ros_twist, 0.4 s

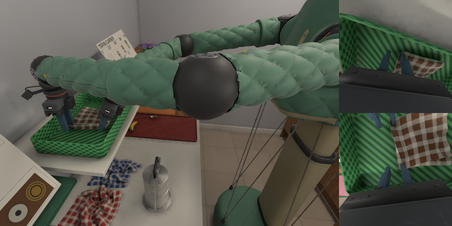R 874 333 421, 45 5 -89, 12 -99 0, 27. L 1002 348 418, 0 0 -100, 12 -99 0, 27. Base. Camera 574 843 827, 9 -84 -54, -99 -12 2

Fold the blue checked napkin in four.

right_twist: {linear: {x: -0.005, y: -0.008, z: 0.101}, angular: {x: 0.01, y: -0.01, z: 0.00}}
right_gripper: {position: 0.032}
left_twist: {linear: {x: -0.003, y: -0.006, z: 0.101}, angular: {x: 0.00, y: 0.00, z: 0.00}}
left_gripper: {position: 0.027}
cmd_vel: {linear: {x: 0.000, y: 0.000}, angular: {z: 0.000}}
